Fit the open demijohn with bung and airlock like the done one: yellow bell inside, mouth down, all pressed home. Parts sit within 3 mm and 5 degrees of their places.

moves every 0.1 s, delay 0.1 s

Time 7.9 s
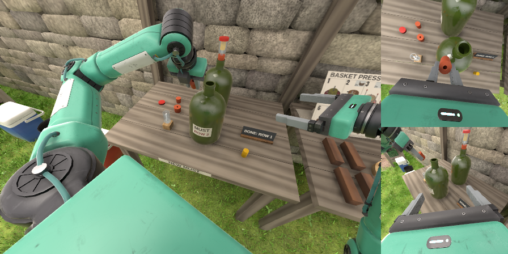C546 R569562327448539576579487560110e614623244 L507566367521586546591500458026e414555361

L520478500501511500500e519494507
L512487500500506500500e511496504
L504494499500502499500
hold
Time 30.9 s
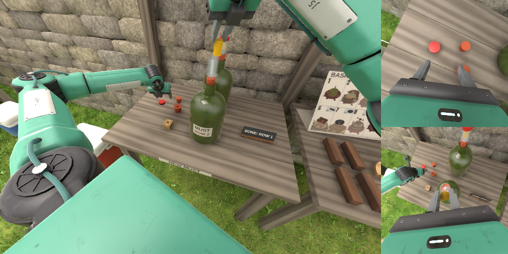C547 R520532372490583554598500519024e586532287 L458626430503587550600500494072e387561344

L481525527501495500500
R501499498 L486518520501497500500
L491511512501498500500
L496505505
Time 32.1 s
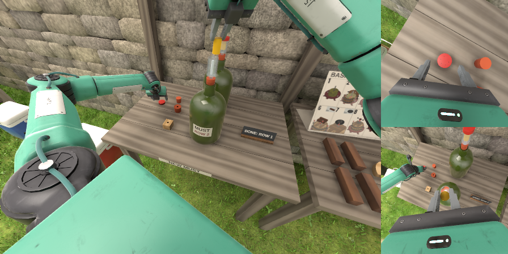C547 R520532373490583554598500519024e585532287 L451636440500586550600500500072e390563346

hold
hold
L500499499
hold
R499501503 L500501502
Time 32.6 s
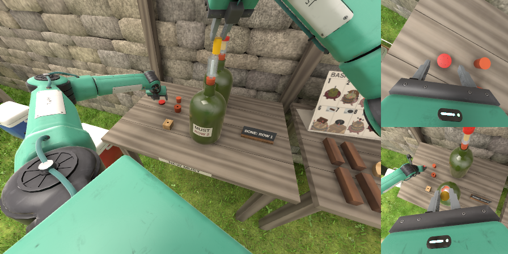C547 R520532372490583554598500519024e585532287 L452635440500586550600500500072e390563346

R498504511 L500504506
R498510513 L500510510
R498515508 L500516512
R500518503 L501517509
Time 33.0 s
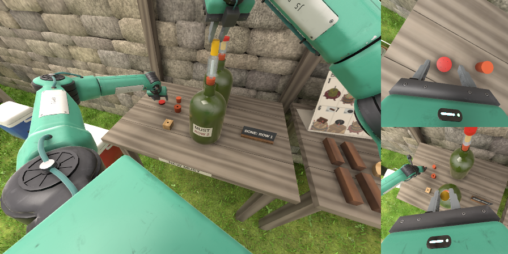C547 R519536377490583554598500519024e583534288 L452640444500586550600500500072e393565349

R500518499 L501513504
R500518497 L500507500
R500517498 L500502499500500500500
R500512498 L500499499
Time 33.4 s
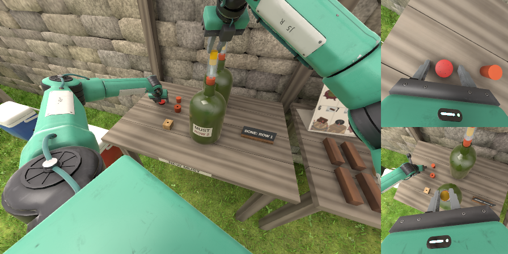C547 R519545377490583555598500519024e585539288 L452644445500586550600500500072e395566350

hold
R500500498
hold
hold
R500499499500500500540 L500499499500500500460
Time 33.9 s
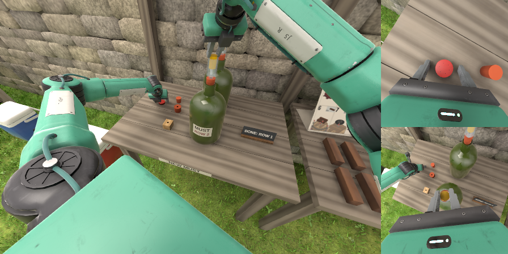C547 R519546377490583555598500519024e586540288 L452644446500586550600500500072e395566350

R500499499500500500540 L500498499500500500460
R500499498500500500540 L500498499500500500460
R501499498500500500525 L500498499500500500460
L500498499500500500490
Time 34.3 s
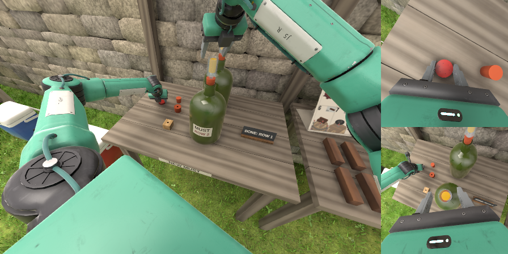C547 R519546377490583554598500519070e586540288 L451644446500587550600500500044e395566350

L501498498500500500490
R500498497 L501497498500500500490
R501496492 L503492496e501496501
R504494485 L508485491501501500500e499494500
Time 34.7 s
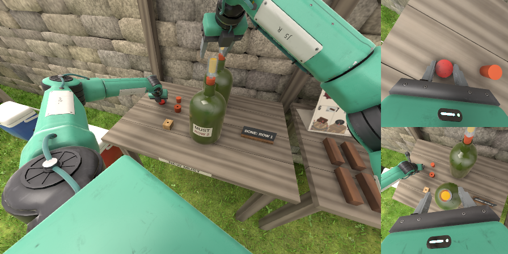C547 R519546376490583554598500519070e587540288 L452643445500587550600500500044e395565350

R508492477500501500500 L516477481501503500500
R514491472500502500500 L523472472500504500500
R524492470500503500500 L527467467500504500500
R533494470500503500500 L529466464501504500500
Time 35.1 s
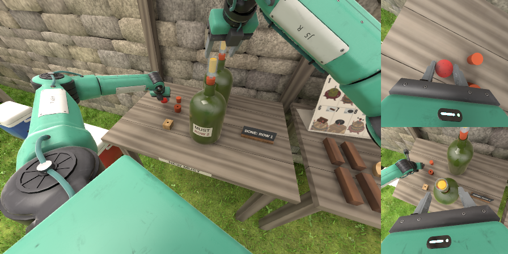C547 R526542366492583555599499516070e596540284 L461632435503586551600500495044e391562347

R539497473500504500500e534510484 L529465463501505500500
R541498475500504500500 L527464463500505500500
R538500479499503500500 L526463464500505500500
R533500484499503500500 L526463463500506500500
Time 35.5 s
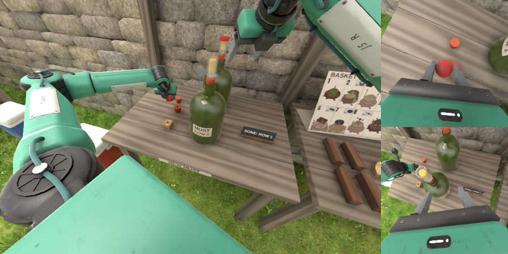C547 R542542356494583555599500511070e610543277 L472617419507585551599500488044e388560345

R525500489 L525463463500506500500
R516500492500501500500 L524462464500506500500
R507500495 L523461464500506499500
L523460464501506499500e506490504
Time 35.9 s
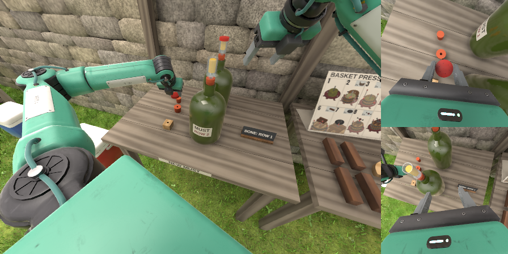C547 R550542353495583555600500509070e615545273 L483601404512585551598499479044e388558346

L522460464501506500500e508488506
L522459464500506500500
L522459465500507500500
L521458466501507500500
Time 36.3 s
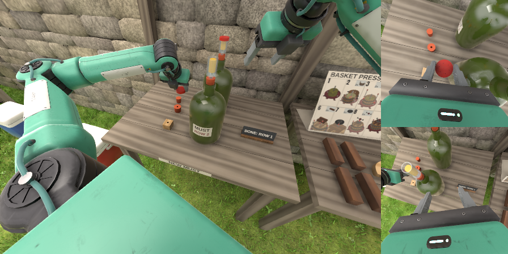C547 R550542353495583555600500509070e615544273 L492584389517584551595499470044e392553348

L520457466501507500500
L520457466500507500500
L520456468500507500500e519479510
L520455470501507499500
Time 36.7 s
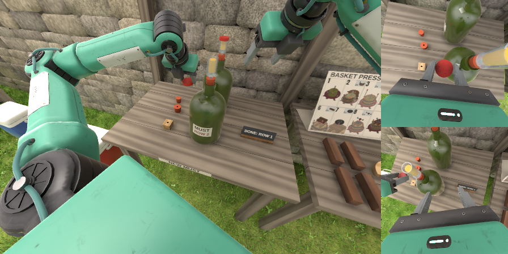C547 R549542353495583555600500509070e615544273 L501566375522584550592500460044e400545353

L521452472501507499500
L522454477500507500500
L524460489500507500500
R501499499 L524468500501506500500
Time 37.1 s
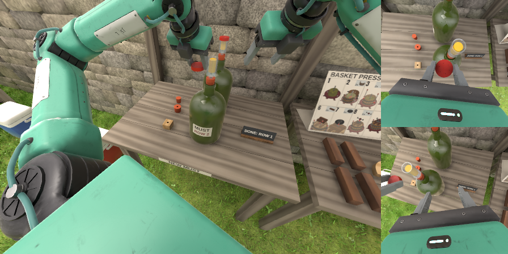C547 R549542353495583555600500509070e615544273 L510547367528583548587500450044e411536357

L519481508501505500500
L513493510501503499500
L506498507
hold
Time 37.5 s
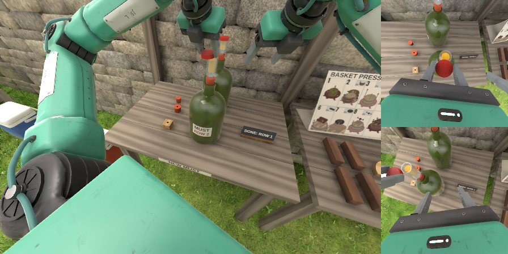C547 R549542353495583555600500509070e615544273 L516542370530583547584500446044e416534358

hold
L501499498
hold
hold
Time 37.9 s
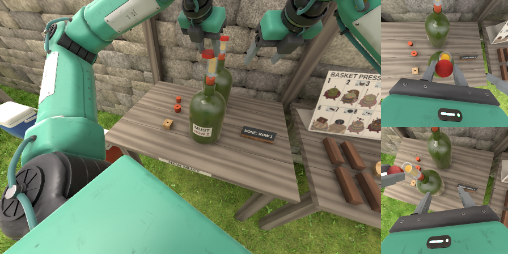C547 R549542353495583555600500509070e615544273 L516542370530583547584500446044e416534358

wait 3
L500499498
hold
L500499498
hold
hold
L504501503503500499500
L507502507505500497500e499501500
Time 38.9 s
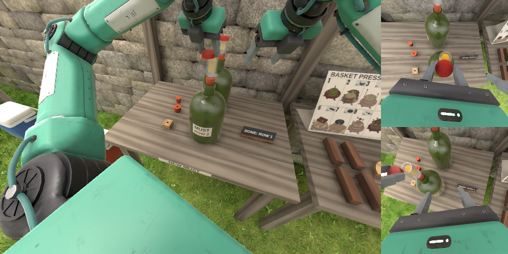C547 R549542353495583555600500509070e615544273 L516542371531582549584500446044e416534359

L508504509504500497500
L507504510503500498500
L506505509
L506504506
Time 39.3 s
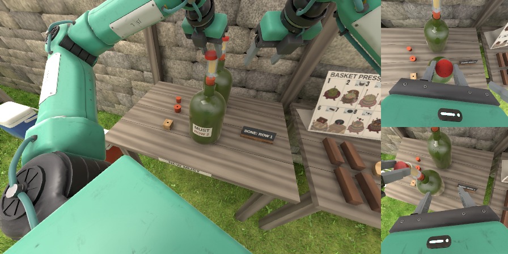C547 R549542353495583555600500509070e615544273 L519545376533579552584500446044e416535359

L504503503
L503501502
L502500501497500502500
L501501500493500504500
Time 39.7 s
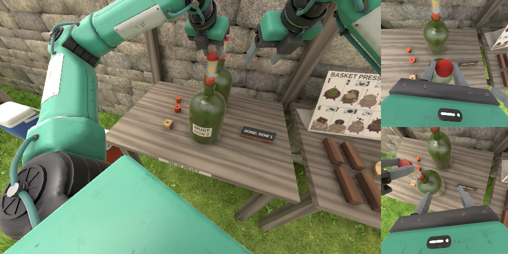C547 R549542353495583555600500509070e615544273 L521546377532580551584500446044e417536360

L501503500492500505500
L501504499493501505500
L500504498496500503500
L500504498
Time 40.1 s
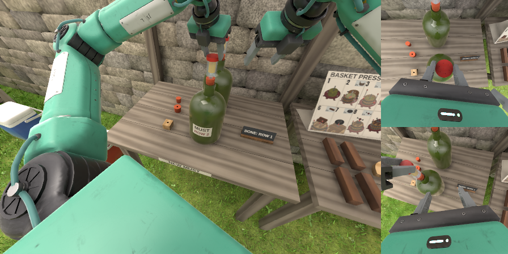C547 R550542353495583555600500509070e615544273 L521548377527587542584500446044e420535360

L500502498
L500502498
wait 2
L500505499
L501509500
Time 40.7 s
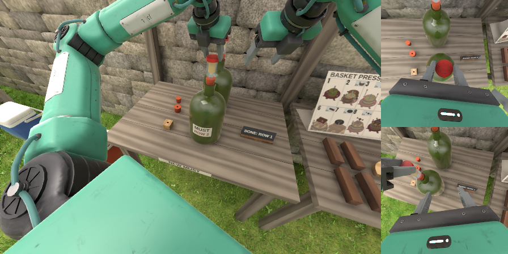C547 R549542353495583555600500509070e615545273 L521548377527586543584500446044e420535361

L501512500
L502514501
hold
hold
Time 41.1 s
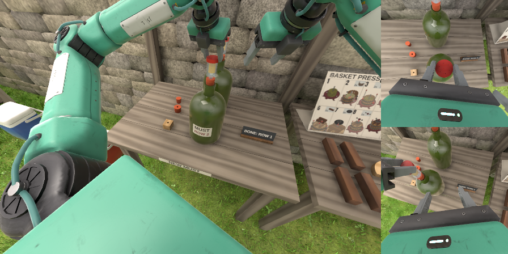C546 R550542353495583555600500509070e615545274 L521548378528585544584500446044e420536361

L501510500
L501506499
L500502498
L500499497
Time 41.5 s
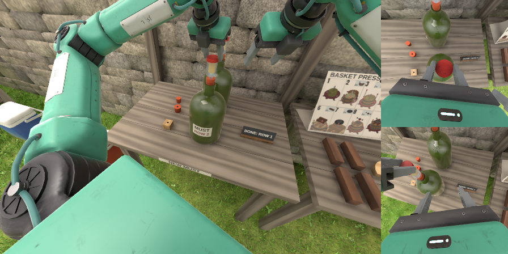C547 R550542353495583555600500509070e615545273 L521548377527586543584500446044e420535361

L500498497
hold
hold
hold
L500498497499500500540
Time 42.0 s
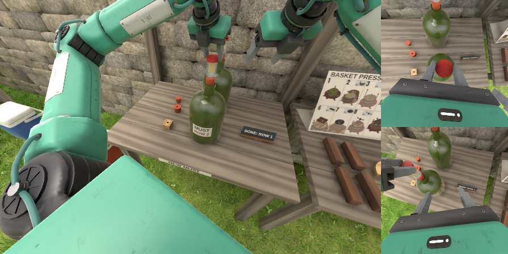C547 R549542353495583555600500509070e615544273 L521548377527586543584500446044e420535360

L500498497499500500540
L500498498500500500530
hold
hold
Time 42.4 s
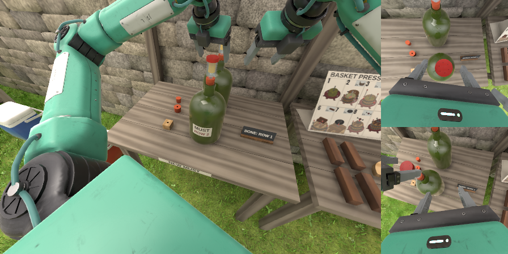C547 R549542353495583555600500509070e615544273 L521548377527586543584500446085e420535360

hold
L497498494
L493497488
L485495482e487499495
L474494478e478500491
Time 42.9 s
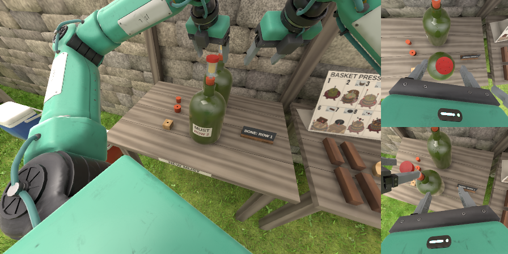C547 R549542353495583555600500509070e615544273 L518547374527586542584500446085e417535359

L462493480e468504487
L452494486
L448495494
L450496500
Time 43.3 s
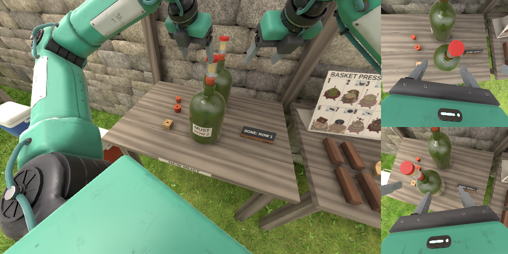C547 R549542353495583555600500509070e615544273 L501545367527586543584500446085e401539352

L459496503
L471497502
L484498501500500501500
L494499500
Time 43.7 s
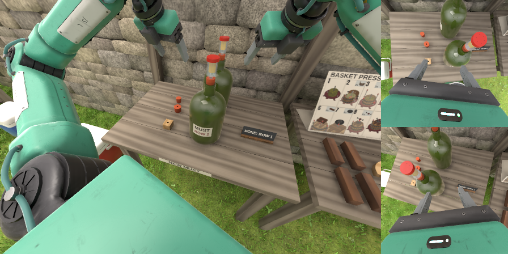C547 R550542353495583555600500509070e616544273 L485544369528586542584499446085e391544346

L499499499
hold
hold
hold
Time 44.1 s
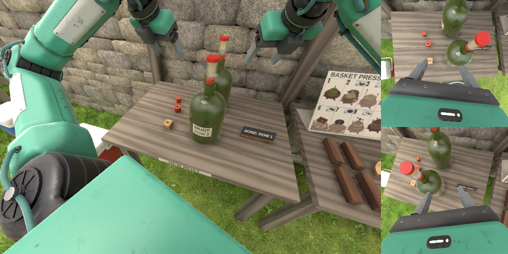C547 R550542353495583555600500509070e615544273 L484544369527587542584500446085e390544346

hold
hold
hold
hold
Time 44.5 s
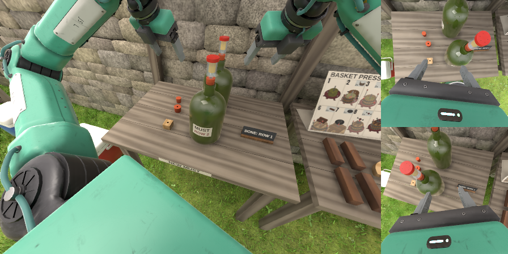C547 R550542353495583555600500509070e615544273 L484544369527587542584500446085e390544346

hold
hold
hold
hold
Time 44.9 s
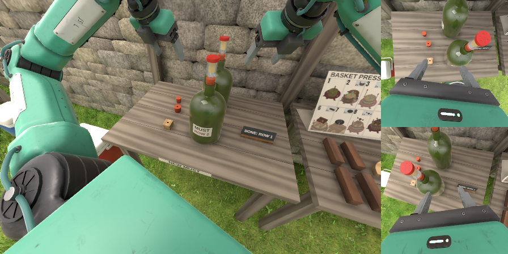C547 R550542353495583555600500509070e615544273 L484544369527587542584500446085e390544346

done
